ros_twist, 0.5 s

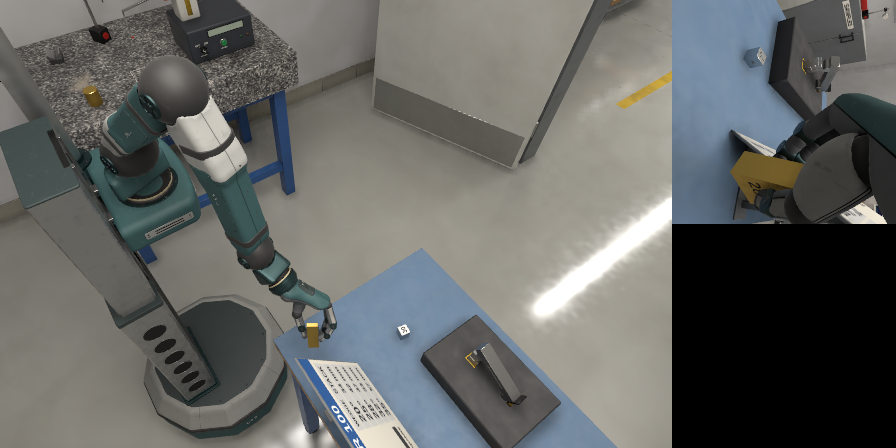R 208 -457 132, -31 -43 -85, 82 -58 0, 19, tips 16 29 124, 21 63 125, 4 63 125. Base. Camera 14 -806 1047, 36 49 -79, 81 -58 0

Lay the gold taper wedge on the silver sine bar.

twist: {linear: {x: 0.000, y: 0.000, z: 0.000}, angular: {x: 0.00, y: 0.00, z: 0.00}}
gripper: {position: 0.004}
thumb: {thumb_x: 0.000, thumb_y: 0.000, thumb_z: 0.000}
index: {index_x: 0.000, index_y: 0.000, index_z: 0.000}
middle: {middle_x: 0.000, middle_y: 0.000, middle_z: 0.000}
cmd_vel: {linear: {x: 0.043, y: 0.000}, angular: {z: 0.004}}
